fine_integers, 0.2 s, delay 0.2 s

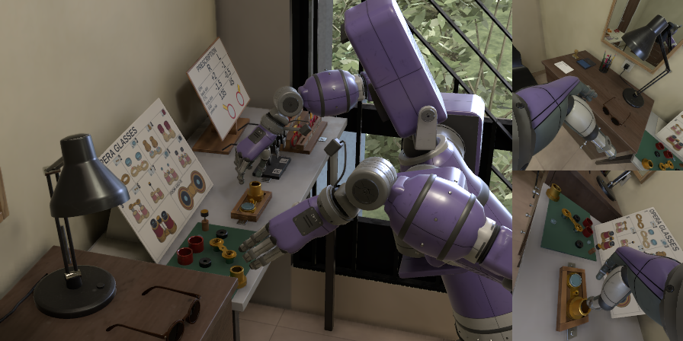R 547 -320 96, 19 -14 -97, 59 81 0, 25, tips 15 20 125, 15 75 125, 6 44 74, -10 41 65. L 296 363 382, 48 -57 -67, -62 -76 20, 96, tips 15 12 123, 21 -106 124, 4 -106 125, -13 -107 122. Base. Camera -33 1544 1169, 26 -84 -48, -96 -28 -2
54678,-31951,9600,8976,27742,-1099,2464,1457,1957,12462,1499,7465,12547,619,4378,7355,-1032,4056,6530,29614,36296,38245,24109,-7428,9454,9600,1501,1196,12309,2111,-10564,12424,396,-10617,12530,-1256,-10691,12154,0,0,0

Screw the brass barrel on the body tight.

54572,-32525,10416,7108,28865,-582,2483,1468,1966,12468,1493,7456,12527,616,4362,7341,-1032,4057,6619,29627,36309,38234,24115,-7426,9449,9600,1500,1196,12309,2111,-10563,12425,396,-10617,12531,-1257,-10692,12154,4,-7,0
